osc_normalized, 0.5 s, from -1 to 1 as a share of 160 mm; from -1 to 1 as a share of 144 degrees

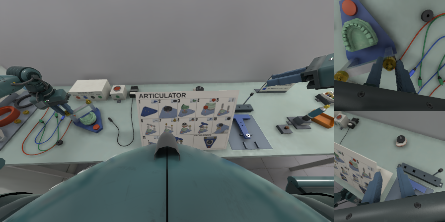R 408 -352 318, 53 46 -71, 65 -76 0, 30. L 440 499 102, -1 1 -100, -31 95 1, 25. Base. Head 0 52. Camera 104 0 542, 62 0 -79, 0 -100 0

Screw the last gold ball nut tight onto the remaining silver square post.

[0.000, 0.000, 0.000, 0.000, 0.000, 0.000, 0.46, 0.002, 0.000, 0.000, 0.000, -0.001, 0.081, 0.42, 0.000, 0.000, 0.000, 0.000, 0.000]
